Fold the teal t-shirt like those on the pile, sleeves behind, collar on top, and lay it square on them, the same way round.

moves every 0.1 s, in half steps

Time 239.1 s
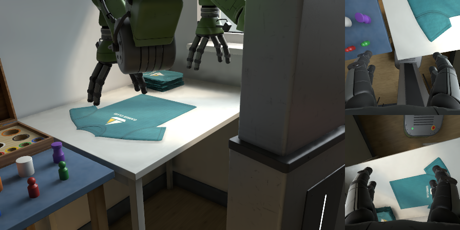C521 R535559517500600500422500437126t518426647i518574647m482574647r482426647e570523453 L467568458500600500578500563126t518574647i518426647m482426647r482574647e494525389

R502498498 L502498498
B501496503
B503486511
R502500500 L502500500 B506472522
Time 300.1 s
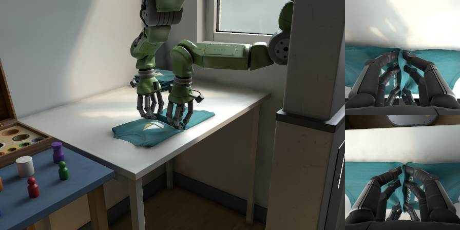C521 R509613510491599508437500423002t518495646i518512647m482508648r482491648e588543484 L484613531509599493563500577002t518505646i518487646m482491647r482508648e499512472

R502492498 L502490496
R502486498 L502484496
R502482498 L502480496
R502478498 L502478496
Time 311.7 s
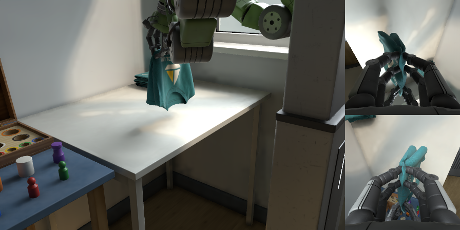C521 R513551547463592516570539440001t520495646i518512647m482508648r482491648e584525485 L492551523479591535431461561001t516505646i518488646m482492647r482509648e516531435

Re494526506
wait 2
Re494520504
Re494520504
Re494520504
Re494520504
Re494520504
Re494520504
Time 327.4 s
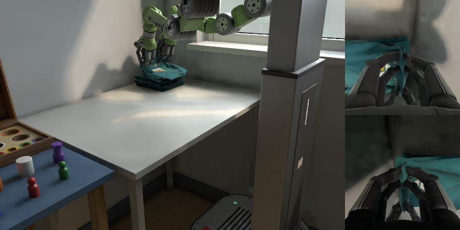C521 R486585675462591514572539443001t520495646i518512647m482508648r482491648e566536614 L465585650477591534428461557001t516505646i518488646m482492647r482509648e513533559

R489514509 L486514507
R488514507 L488514507
R488512507 L490512507
R490512507 L490510507
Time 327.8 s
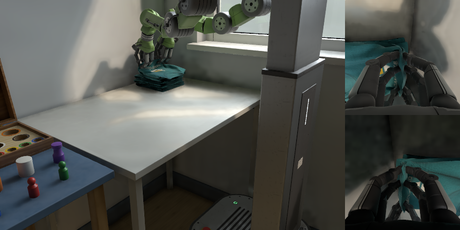C521 R483589677462591514572539443001t520495646i518512647m482508648r482491648e564535616 L463589652477591534428461557001t516505646i518488646m482492647r482509648e511531561

R490510507 L490510507
R492510505 L492510505
R492506503 L492506503
R496506502 L494506500
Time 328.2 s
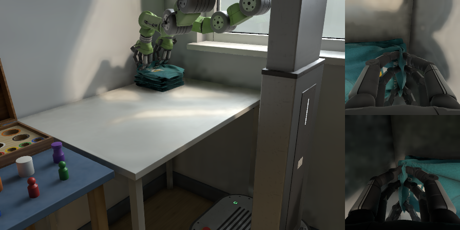C521 R481591679462591514572539443001t520495646i518512647m482508648r482491648e562534617 L461591654477591534428461557001t516505646i518488646m482492647r482509648e509529563

R498504500
L500500498
hold
hold
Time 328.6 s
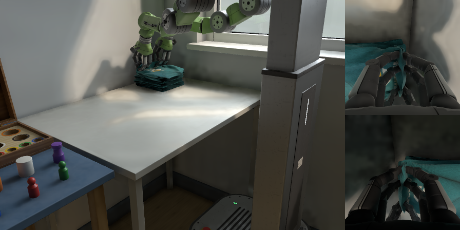C521 R481592679462591514572539443001t520495646i518512647m482508648r482491648e561534617 L460592654477591534428461557001t516505646i518488646m482492647r482509648e509528563

hold
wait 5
R500498498500500498500t498529479i500458469m500455465r500545464 L500496496500500498500t502471480i500542471m500543467r500455465
R498498500t498512491i500476486m500476484r500525483 L498496498498500498500t502489491i500523487m500523485r500475483
R496498500498500498500t499490499i500502498m500505497r500496496 L496498500498500496500t502510499i500499499m500496498r500504497
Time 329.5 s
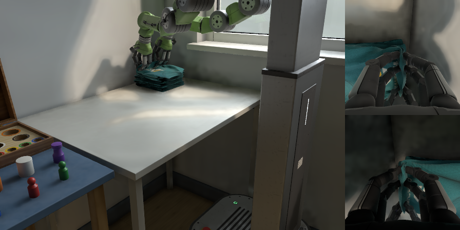C521 R480592680463592514572538442002t519493646i518511646m482508647r482491647e561534618 L460592654478592533428462558002t517507646i518489645m482491646r482509647e509527564

R496498500498500496500t499482500i500512500m500516499r500485498 L496498500498500496500t502518501i500488501m500485500r500515499
R496496502498500496500t499482501i500516501m500518500r500483499 L496498498498500496500t501518501i500484502m500482501r500517500
R498498500498500496500i500513502m500515501r500486501 L496496500498500496500i500487502
R498496500498500496500t500497501i500505501m500505501r500495501 L498498500498500496500t500503500i500496500m500495500r500505500
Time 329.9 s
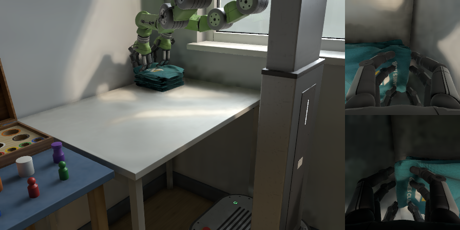C521 R479592680465593512573535442034t518474646i518524646m482525646r482475646e559531620 L459592655481593531427465559035t518526646i518475647m482475646r482525647e507524566

R498498500498500496500t500501500 L498496500498500498500t500499500r500499500
R496496500498500498500t500502500i500499500m500498500r500501500 L498498498498500498500i500501500r500498500
R498496498498500498500r500501500 L498496498498500498500t500499500m500501500r500499500
R500492498r500501500 L500492498
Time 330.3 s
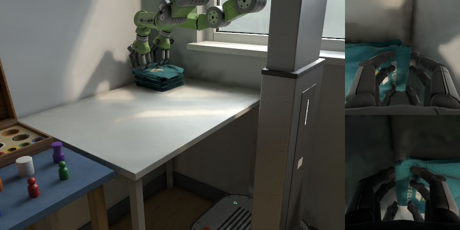C521 R479592681467594511574532441032t518476647i518524647m482524647r482475646e557529621 L458592656482594530426467559033t518524646i518476647m482475646r482524647e505520569

R500488498 L502488496
R500482498 L502480496
R500478498 L502478496
R502478498 L502478496
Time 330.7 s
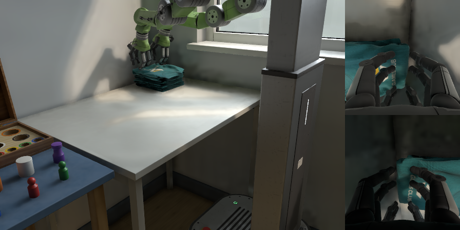C521 R479588681467594511574533441032t518476647i518524647m482524647r482476646e556528622 L458588656482594530426467559032t518524646i518476647m482476646r482524647e505520568

R502476498 L502476496
R502474496 L502474496
R502474496 L502472496
R502474496502500502500 L502474494502500502500
